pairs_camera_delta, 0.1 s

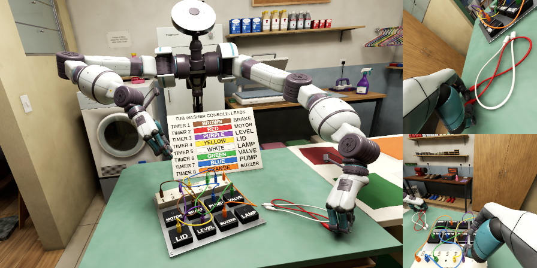R -118 63 781, 55 76 34, 10 35 -93, 14, tips 21 34 153, 23 82 155, 8 55 93. L 434 292 663, 23 96 16, 77 -28 57, 0, tips 24 -42 134, 27 -71 135, 8 -54 93. Base. Camera 536, -7 -93 -35

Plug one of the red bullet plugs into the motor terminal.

R: position x=+0 y=+0 z=+0 grip=+1 thumb thumb_x=+0 thumb_y=-1 thumb_z=+0 index index_x=+0 index_y=+0 index_z=+0 middle middle_x=+0 middle_y=+0 middle_z=+0 | L: position x=+1 y=+1 z=+0 rotation rx=+0.0 ry=+0.0 rz=+0.0 grip=-1 thumb thumb_x=+0 thumb_y=-2 thumb_z=-2 index index_x=+0 index_y=+3 index_z=-2 middle middle_x=+0 middle_y=+0 middle_z=-4 | base forward=+0 left=+0 turn_left=+0.0
